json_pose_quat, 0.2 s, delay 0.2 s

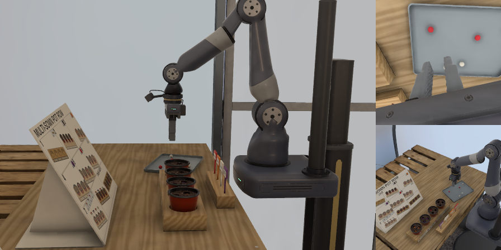R 398 -36 120, 1 0 -100, 1 -100 0, 20. Base. Camera 501 1541 447, -10 -98 -18, -100 10 2
{"arm": {"position": [0.398, -0.036, 0.120], "rotation": [0.002, -1.000, -0.006, -0.004], "gripper": 0.020}, "base": [0.000, 0.000, 0.000]}

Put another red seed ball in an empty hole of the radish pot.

{"arm": {"position": [0.394, -0.115, 0.068], "rotation": [0.000, -1.000, -0.013, -0.002]}}
